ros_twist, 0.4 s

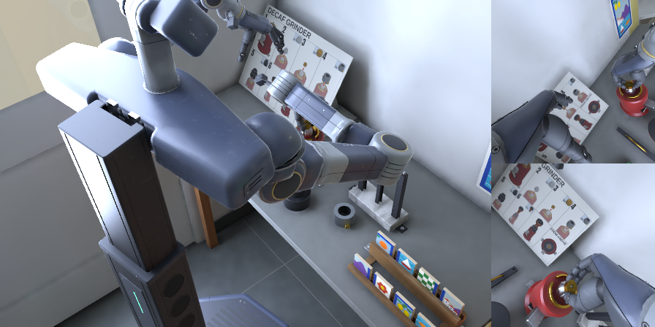R 479 0 955, -1 1 -100, 100 1 -1, 17, tips 14 29 124, 24 61 126, 6 61 126, -10 42 56, -22 42 51. L 516 189 1094, 0 0 -100, -83 56 0, 96, tips 15 12 123, 21 -106 124, 4 -106 125, -13 -107 122, -28 -104 102. Base. Camera -432 -672 1981, 48 50 -72, 65 -75 -8

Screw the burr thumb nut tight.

right_twist: {linear: {x: 0.002, y: -0.001, z: 0.001}, angular: {x: -0.01, y: 0.00, z: 0.17}}
right_gripper: {position: 0.024}
right_thumb: {thumb_x: -0.005, thumb_y: -0.038, thumb_z: 0.008}
right_index: {index_x: 0.004, index_y: 0.027, index_z: 0.005}
right_middle: {middle_x: 0.000, middle_y: 0.026, middle_z: 0.006}
right_ring: {ring_x: 0.003, ring_y: -0.003, ring_z: 0.003}
right_little: {little_x: 0.000, little_y: 0.000, little_z: 0.000}
left_twist: {linear: {x: 0.000, y: 0.001, z: 0.000}, angular: {x: 0.00, y: 0.00, z: 0.00}}
left_gripper: {position: 0.096}
left_thumb: {thumb_x: 0.000, thumb_y: 0.000, thumb_z: 0.000}
left_index: {index_x: 0.000, index_y: 0.000, index_z: 0.000}
left_middle: {middle_x: 0.000, middle_y: 0.000, middle_z: 0.000}
left_ring: {ring_x: 0.000, ring_y: 0.000, ring_z: 0.000}
left_little: {little_x: 0.000, little_y: 0.000, little_z: 0.000}
cmd_vel: {linear: {x: 0.000, y: 0.000}, angular: {z: 0.000}}
